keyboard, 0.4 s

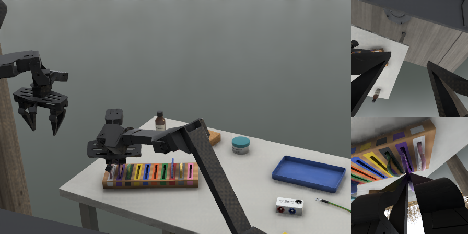R -205 868 1485, 3 77 64, -100 0 5, 5. L -392 719 1422, -3 100 6, -91 -5 40, 66. Camera 941, -2 44 90, 100 5 0

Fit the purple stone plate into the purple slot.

R> a1 f11 w1 x5
